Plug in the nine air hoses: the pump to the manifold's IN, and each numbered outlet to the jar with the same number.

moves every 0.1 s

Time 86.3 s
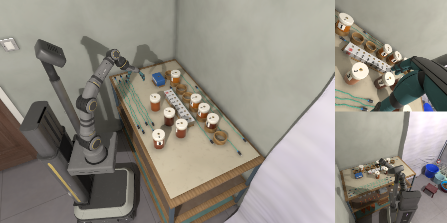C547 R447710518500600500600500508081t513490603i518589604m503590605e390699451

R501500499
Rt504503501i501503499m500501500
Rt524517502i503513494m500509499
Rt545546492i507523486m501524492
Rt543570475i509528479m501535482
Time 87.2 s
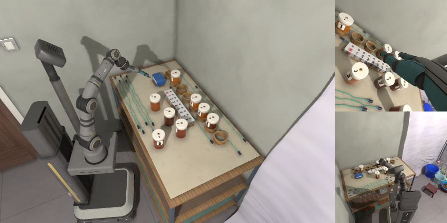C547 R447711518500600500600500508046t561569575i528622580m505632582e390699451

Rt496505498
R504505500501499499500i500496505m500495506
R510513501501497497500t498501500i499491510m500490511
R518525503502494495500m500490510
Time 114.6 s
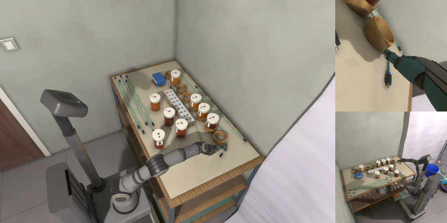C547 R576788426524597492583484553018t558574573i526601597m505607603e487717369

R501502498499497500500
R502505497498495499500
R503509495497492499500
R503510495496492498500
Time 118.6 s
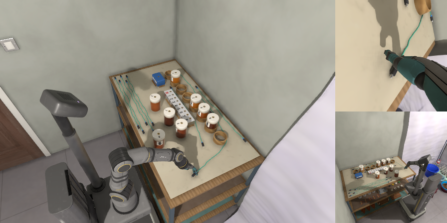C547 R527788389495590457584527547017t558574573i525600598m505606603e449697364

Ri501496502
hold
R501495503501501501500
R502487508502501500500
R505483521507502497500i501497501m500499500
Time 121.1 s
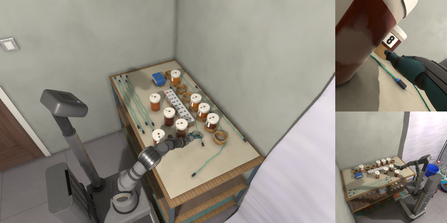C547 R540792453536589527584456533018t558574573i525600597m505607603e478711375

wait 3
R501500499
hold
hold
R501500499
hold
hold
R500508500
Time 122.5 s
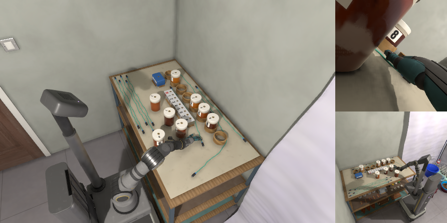C547 R540798453537589526584456532018t558574573i525600597m505607603e482714376

R500506499
hold
hold
hold
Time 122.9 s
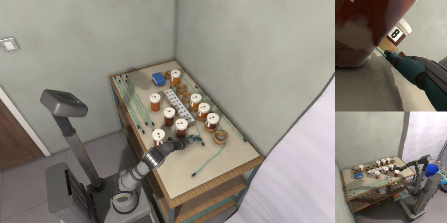C547 R540799453537589526584456532019t558574573i525600597m505609602e483715377

R502501496m499497502
R503501491
R505501483m499496502
R507501475m497495502
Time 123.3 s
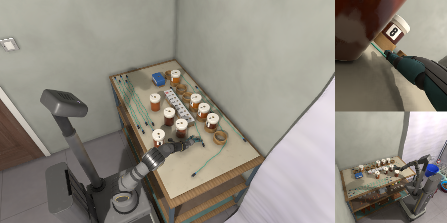C547 R541799450537589526584456532019t558574573i525600597m507609602e482714375

R509500468
R509500463m496494503
R509501463
R508501466m496494503e498495479
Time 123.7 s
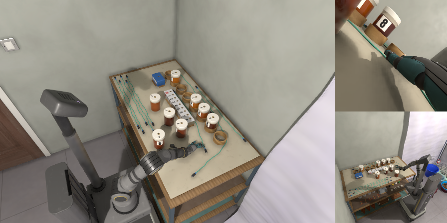C547 R544798438537589526583455533018t558574573i525600597m506608602e481711369

R506501473e500498481
R505501479m496494503e501500483
R503501487m496494503
Rm496493503
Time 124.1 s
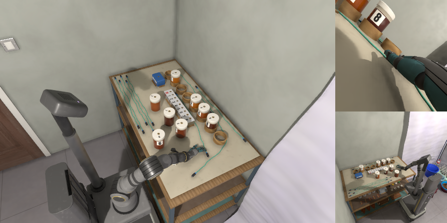C547 R545798432537589526583456533018t558574573i525600597m506608602e481711363

R501501497m495493503
hold
Rm495493504
hold
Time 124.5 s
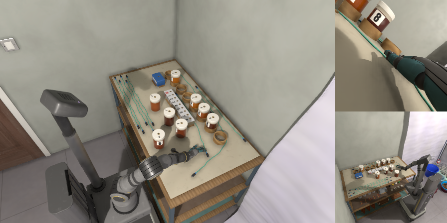C547 R545798432537589526583455533018t558574573i525600597m505608602e481711363

hold
R504490499500502502500i501505497m495499500e496496497
R509479500501503503500i502511493m495508495e491493495
R521469503504506507500i502515489m496517488
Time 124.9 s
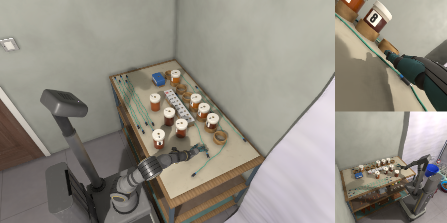C547 R547794432536590526585457531023t558574573i527607593m501611601e480710362

R530466506508509510500i502515488m501521484
R537470509511511512500m504514488
R539476509512513512500
R539481509513513511500
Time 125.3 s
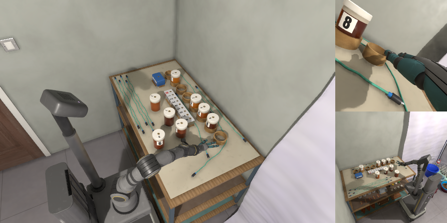C547 R559785435527590533593467514038t558574573i528619583m504628587e478709364

R539483509514513510500
R537484509516511509500
R535485509517510509500
R530486510518507509500
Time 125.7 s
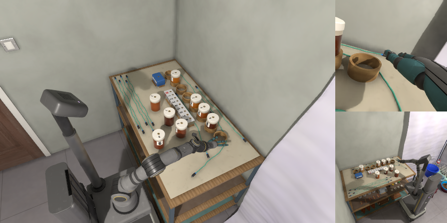C547 R571779439522586546597477496038t558574573i528619583m504628587e483713367

R527486510519504508500
R523486510520502507500
R522487510521501506500
R520487511521501505500
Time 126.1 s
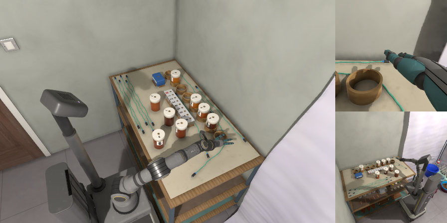C547 R579775443516575565599488489038t558574573i528619583m504628587e489718365

R520488511521501505500
R520487511521502505500
R520488511521502505500
R520488512521503505500
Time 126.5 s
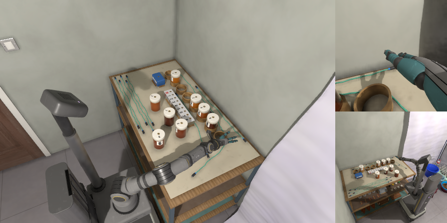C547 R586770448513557581599497486038t558574573i528619583m504628587e495726363

R520489511521503504500
R519489511522504504500
R518489511521504504500
R516490510519504503500
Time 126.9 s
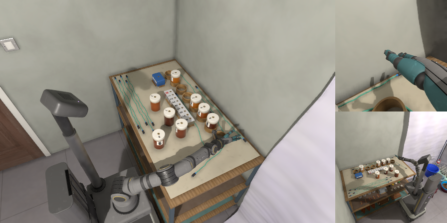C547 R592766452515536592598507482038t558574573i528619583m504628587e499733365

R515491509516504503500
R511493507512503502500
R508495505508502502500
R505497502505501501500
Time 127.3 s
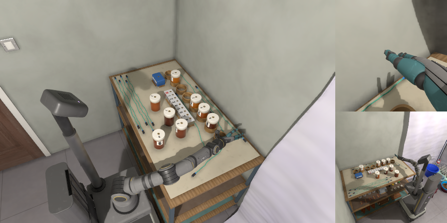C547 R596763455517524596597512480038t558574573i528619583m504628587e500737368

R503498501502501500500
hold
hold
hold
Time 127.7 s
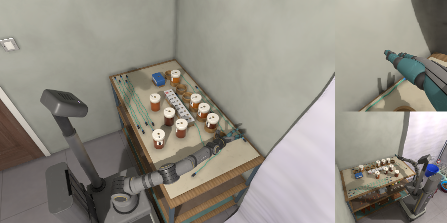C547 R596763455518523596597512479038t558574573i528619583m504628587e500737369

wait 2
Re498497503
Re497495506
Re494491511
R500500499e492490515
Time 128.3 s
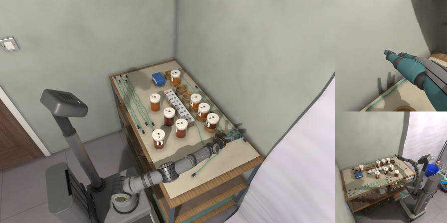C547 R596763455518523596597512479038t558574573i528619583m504628587e499736371

Re491490517
R500499499
hold
hold
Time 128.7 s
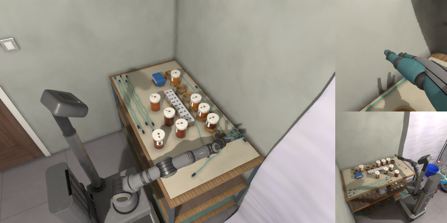C547 R596763455517523596597512479038t558574573i528619583m504628587e497733375

hold
B502500500
B507500499
B511500499
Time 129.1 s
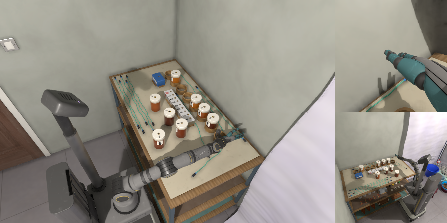C547 R597763455518523596597512479038t558574573i528619583m504628587e498733375

B510500499
hold
hold
hold
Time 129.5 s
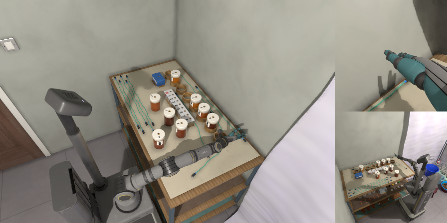C547 R599763456518523596597512479038t558574573i528619583m504628587e500733376

hold
hold
R500503500e500503500
R500510500e500511500
R500520500e500520500
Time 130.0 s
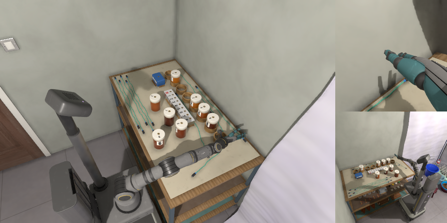C547 R600765456518523596597512479038t558574573i528619583m504628587e500734376

R500526499e500525500
R500526499e500526500
R500522499e499523500
R500513500e499516500
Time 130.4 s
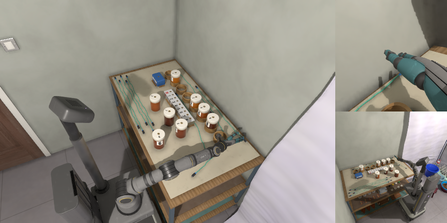C547 R600774456518523596597512479038t558574573i528619583m504628587e500743376

hold
hold
R500500499
hold
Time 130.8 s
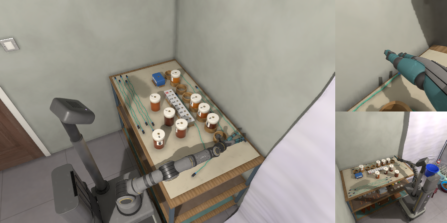C547 R599774456518523596597512479038t558574573i528619583m504628587e500745376

hold
R503502503501500499500
R506506506502500499500
R511510512503501498500
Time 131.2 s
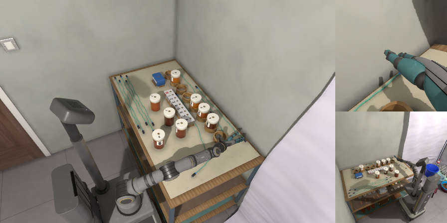C547 R601776457518521596597512479038t558574573i528619583m504628587e501746377

R515512515504501497500
R517514517504501496500
R517515515505501496500
R515515511504502497500
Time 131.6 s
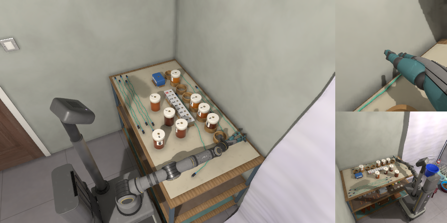C547 R606781463520516597597509479038t558574573i528619583m504628587e503759384

R511513508503501498500
R506510505
R502506504
R501503502
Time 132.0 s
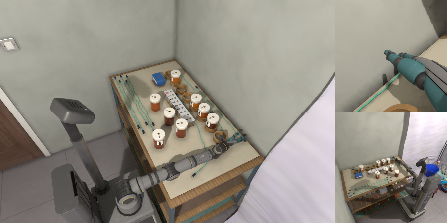C547 R608784465520514597597508478038t558574573i528619583m504628587e503771389

hold
hold
hold
hold
R500503500
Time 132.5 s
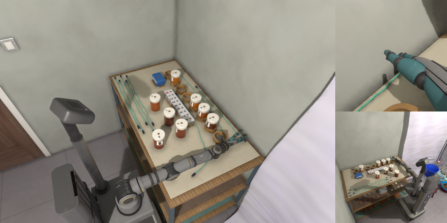C547 R608784465520514597597508478038t558574573i528619583m504628587e503773390

R500505500
R500506500
R500505499
R500504496
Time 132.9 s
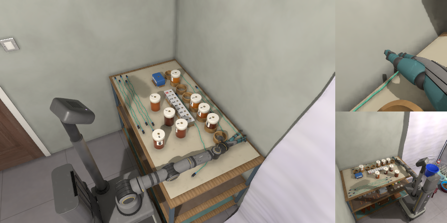C547 R608786465521514597597508478038t558574573i528619583m505628587e503775391

R497503497500500501500
R495501497
R492501498m498500499
R492502497500501501500m497500499e502471488
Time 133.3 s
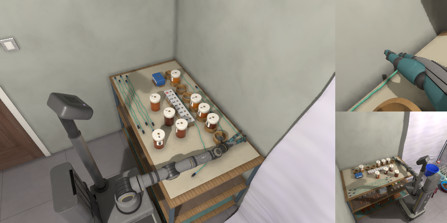C547 R607787464520514597597508478038t558574573i528619583m507628587e503768389

R492501498m496500498e500481491
R494498498499500500500m495501497e498490496
R496494498500500500500m495501496e497492497
R499488498m500502497
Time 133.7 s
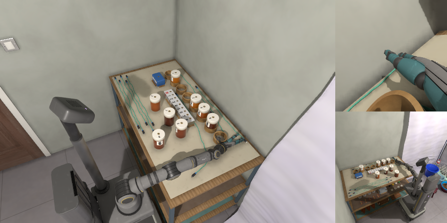C547 R605787464520515597597509478037t558574573i528619583m503627588e504762386

R500484499
R500487499m502501500
hold
hold
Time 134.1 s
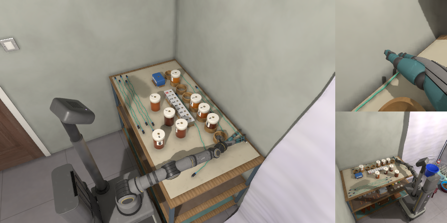C547 R605783464521514597597508478038t558574573i528619583m505629586e503760386

hold
hold
hold
R504501503
R508503505500500499500
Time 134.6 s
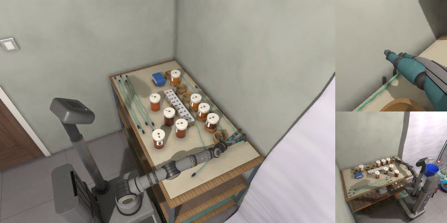C547 R605783464520514597597508478038t558574573i528619583m505628587e503760386

R511506504
R508506503e498539516
R504505503
R500505504
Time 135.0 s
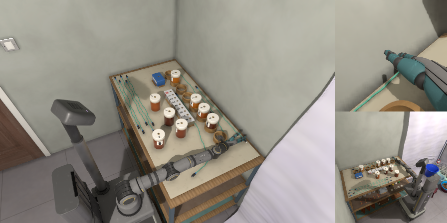C547 R608785465520515597597507478038t558574573i528619583m505628587e503773390

R500503502
R500505500
hold
Rm499500500
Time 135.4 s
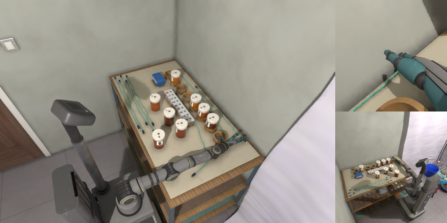C547 R608786466521514597597507478038t558574573i528619583m506629587e502775391

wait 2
Rm498500500
R500500499
R500500498500500501500m497499499
R498500498m497499499
R497501498m497499499
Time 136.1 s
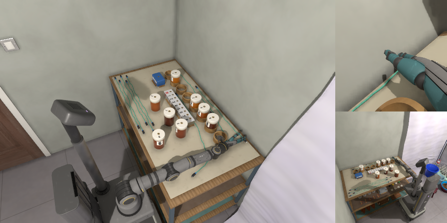C547 R608786465521515597597507478037t558574573i528619583m506627588e502774391

R496501498m497500497
R496501498
R496501498m496502495
hold
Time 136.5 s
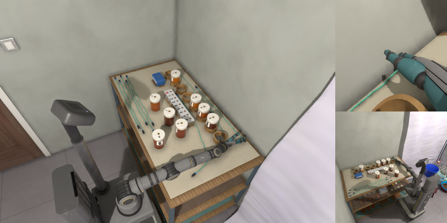C547 R607787465521514597597507478037t558574573i528619583m506627586e503768389

R498500499m495502497
Rm495502498
Rm495502499
Rm496501500
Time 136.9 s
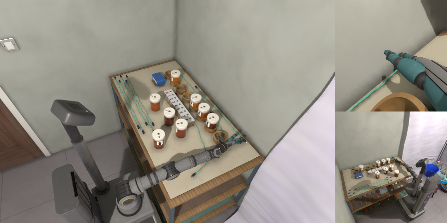C547 R606787465521515597597507478038t558574573i528619583m505629583e503767388

Rm496501501
Rm496500502
Rm501499503
Rm503498503
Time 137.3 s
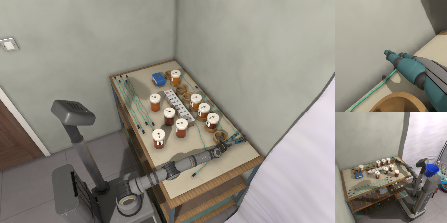C547 R606787465521515597597508478039t558574573i528619583m502630585e503767388

hold
hold
R500498499
R498492497
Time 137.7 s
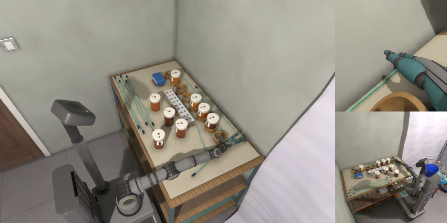C547 R606787465521515597597508478038t558574573i528619583m504628587e503767388

R496483495e499475494
R490470494
R484460492
R474455488
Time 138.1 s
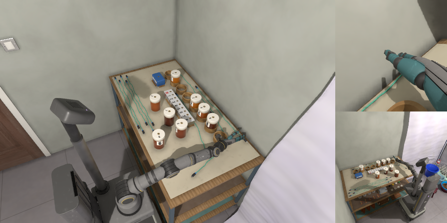C547 R603777463521514597597508478038t558574573i528619583m504628587e502755385

R467453482
R460458478
R457466475
R459476477
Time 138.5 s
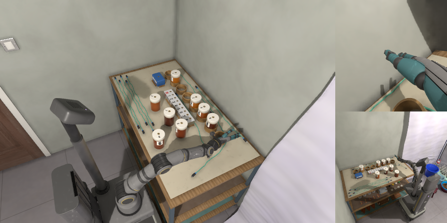C547 R589763455521514597597508478038t558574573i528619583m504628587e491733380

R466483481
R478490489
hold
R497499499
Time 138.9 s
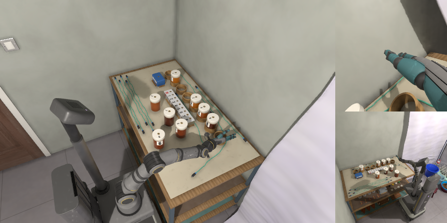C547 R582759451521514597597508478038t558574573i528619583m504628587e483724377

hold
hold
Re499499503
R501497500
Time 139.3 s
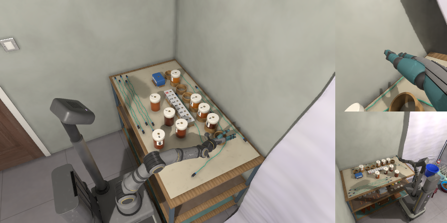C547 R582759451521514597597508478038t558574573i528619583m504628587e483724377

R500492500e499492502
R501486499e500486500
R500479499e500478500
R501474499e500475500
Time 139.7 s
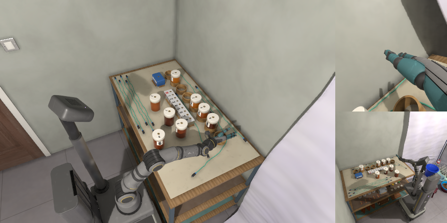C547 R582754451521514597597508478038t558574573i528619583m504628587e482720377

R500468500e499473499
R500468500e499473499
R500471499e499473499
R500474499e500474500
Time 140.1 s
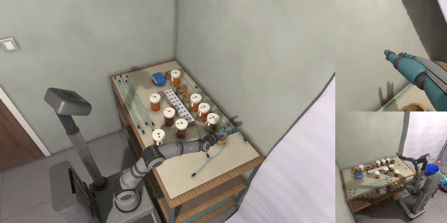C547 R582744451521514597597508478038t558574573i528619583m504628587e482711377

R501474499e500474500
R500473500e500474500
R500474500e500474500
R500474500e500474500
